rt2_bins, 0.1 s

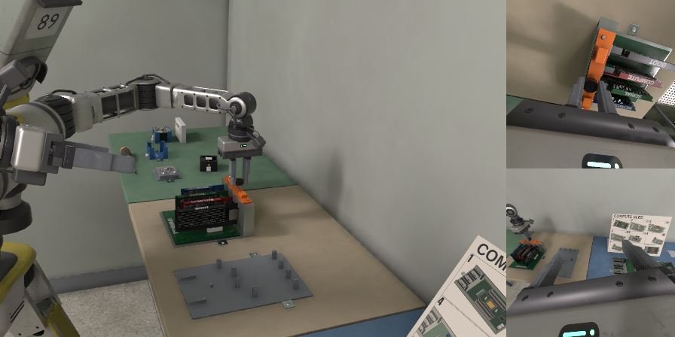R 337 -254 418, 83 48 -29, 54 -81 22, 110. L 476 377 123, 0 0 -100, -91 -41 0, 24. Base. Camera 543 -867 665, -2 93 -38, 100 4 5

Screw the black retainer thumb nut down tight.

0 128 128 128 128 128 128 0 128 128 127 128 128 87 208 128 128 128
